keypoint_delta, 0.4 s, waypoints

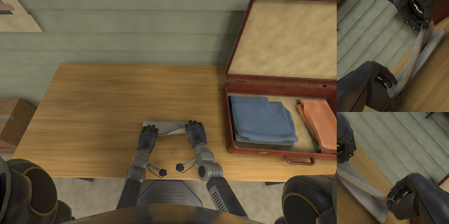R 101 688 301, 1 79 61, -30 -58 75, 0, tips 16 43 122, 22 58 126, 4 57 125, -12 52 122, -28 54 109. L -75 733 294, 0 76 65, -32 61 -72, 25, tips 15 -27 124, 21 -66 125, 4 -67 125, -13 -66 122, -28 -68 110. Base. Head 1 60. Camera 1560, 0 87 50, 100 0 0

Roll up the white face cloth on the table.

R500500500t500507498i499492497m500497499r500500500l500500500 L499498497503495506498505495t500496500i500505500m500505500r500505500l501505500 B500500500 E500499
